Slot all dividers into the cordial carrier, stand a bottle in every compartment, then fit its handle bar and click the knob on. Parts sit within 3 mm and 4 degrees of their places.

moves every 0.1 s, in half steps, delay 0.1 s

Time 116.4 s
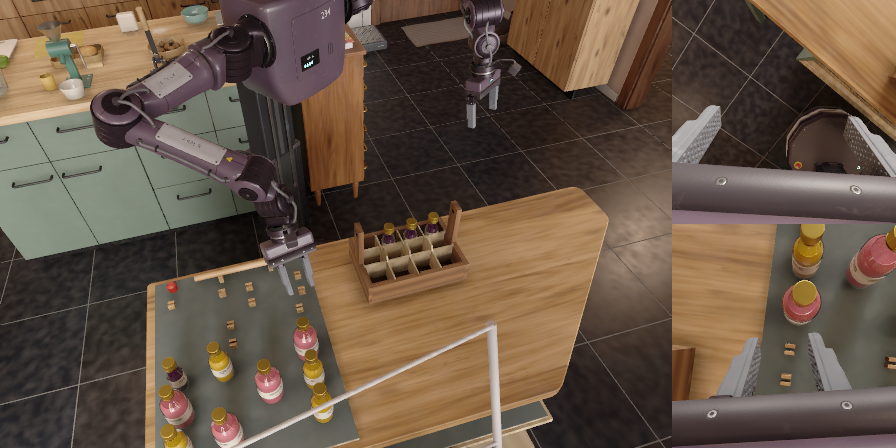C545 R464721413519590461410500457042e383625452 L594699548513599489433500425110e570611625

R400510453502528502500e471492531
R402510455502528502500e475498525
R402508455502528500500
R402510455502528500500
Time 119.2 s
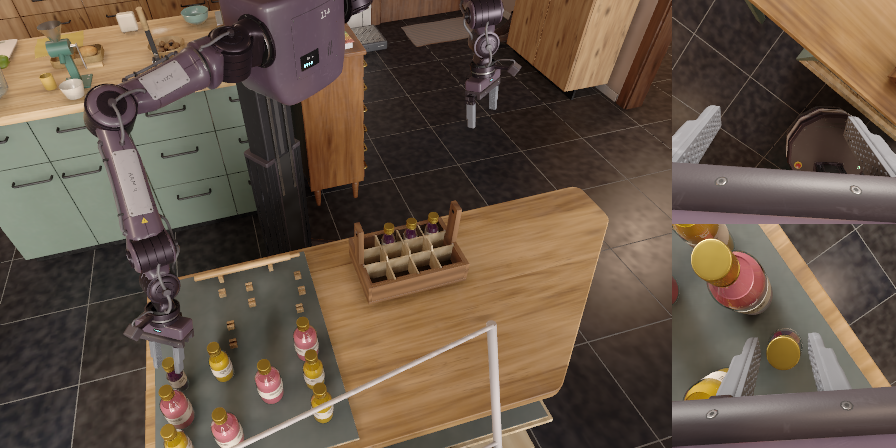C545 R393741378490593464404500527042e379625455 L594699548513599489433500425110e570611625

R502498504
hold
hold
hold
R500498502500502500460
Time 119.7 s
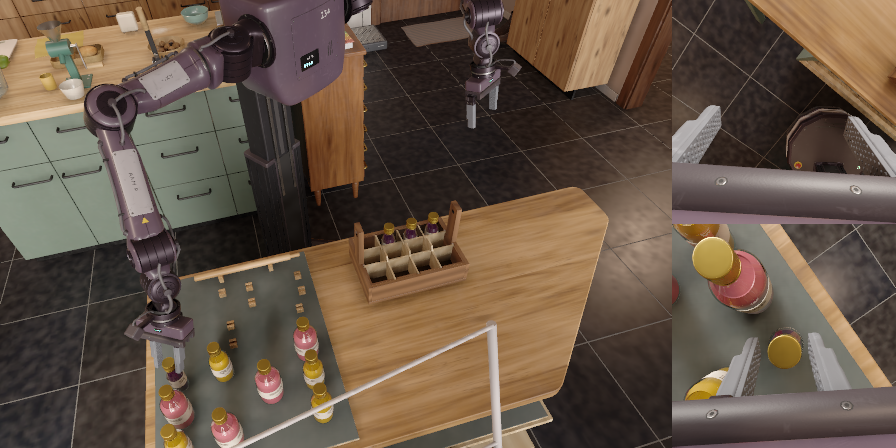C545 R393741379490593464404500527042e378625455 L594699548513599489433500425110e570611625

R500498502500502500460
R500498502500500500460
hold
R500496504498500500465
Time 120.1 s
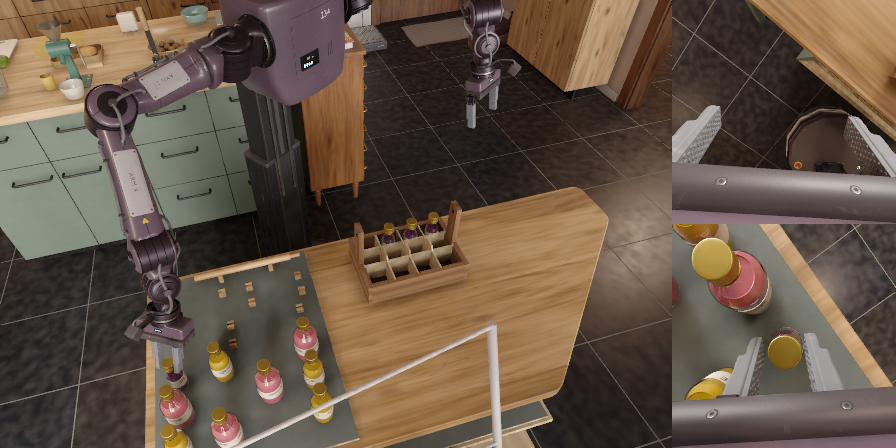C545 R393741378490593464404500527027e379625455 L594699548513599489433500425110e570611625

hold
R500496504500500500500
hold
R500482502
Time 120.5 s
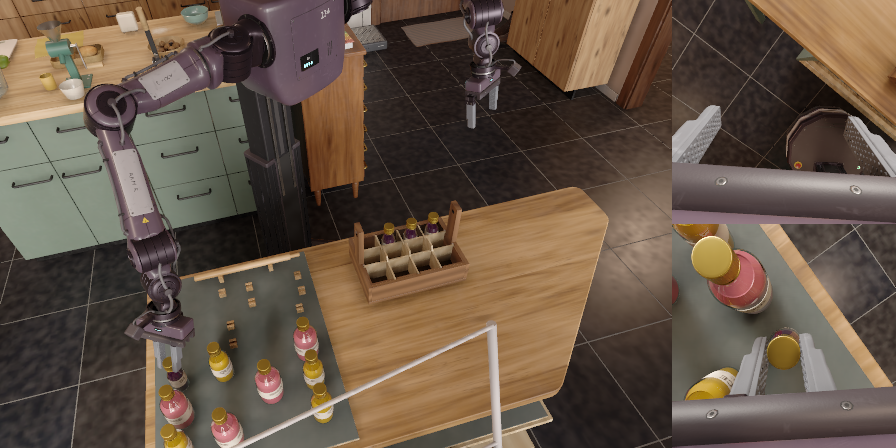C545 R393741379490593464404500527027e378625455 L594699548513599489433500425110e570611625

R500458502
R500428502
R500404504
R502396504e469492535
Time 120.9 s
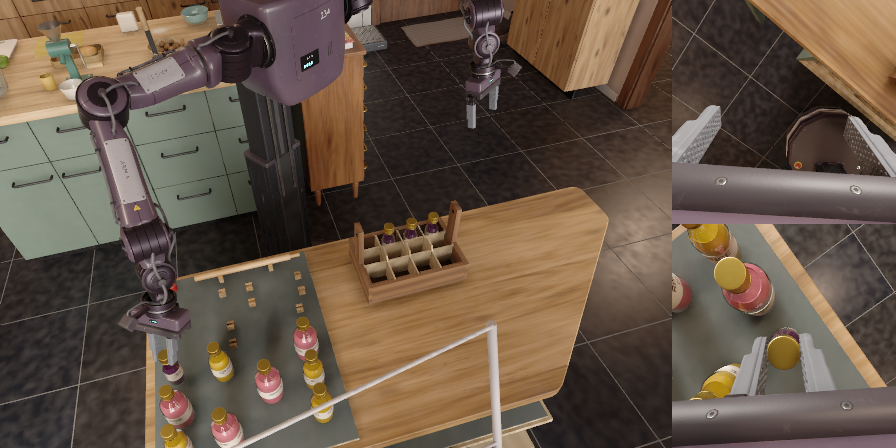C545 R393730379490593464404500527027e375623459 L594699548513599489433500425110e570611625

R508396502e477500529
R528410497500496500500
R560432490500494500500
R587454483500492500500
